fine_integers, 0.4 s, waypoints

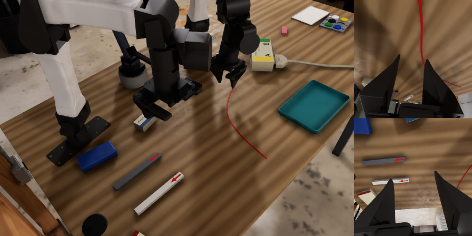R 282 -173 162, 0 -1 -100, 6 100 -1, 75. L 313 118 51, -1 -30 -95, 100 3 -2, 46. Camera 665 -533 661, -46 51 -72, 79 62 -6
28208,-17318,16158,962,31371,-90,7500,31283,11791,5118,20356,20949,-3296,4600

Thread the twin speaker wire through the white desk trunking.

28825,-16873,15583,-1114,31284,-114,7000,31654,12329,6369,20284,22039,-2069,5100
